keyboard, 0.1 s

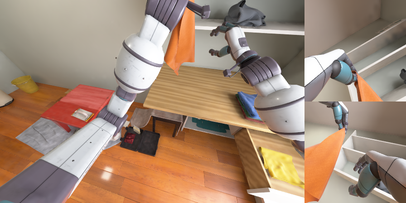R 312 164 574, -22 35 91, -8 -94 34, 55, tips 22 20 153, 30 96 154, 6 96 154. L 135 -32 568, 33 27 91, -9 96 -25, 0, tips 23 -50 154, 25 -68 156, 6 -56 152. Base. Head 0 46. Camera 1352, 0 72 69, 100 0 0

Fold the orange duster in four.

-
